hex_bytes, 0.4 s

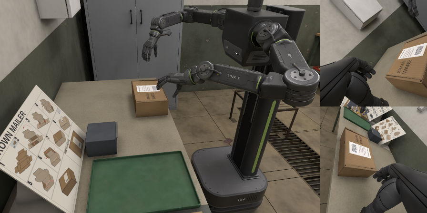R -41 423 1290, 0 100 0, -49 0 -87, 78, tips 13 -6 105, 18 85 105, 3 85 105, -11 85 102, -23 85 88. L 39 426 861, -39 91 17, 83 42 -37, 58, tips 13 -4 105, 18 -76 105, 4 -75 106, -10 -74 103, -23 -76 91. Base. Camera 1398, 1 51 86, 100 -2 0

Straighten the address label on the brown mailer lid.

8008008008008008000728008008008008008008008008008008008008008008007F680F8028008008001D28008008008008008008008008008007EF8047FC7E37F7800800800
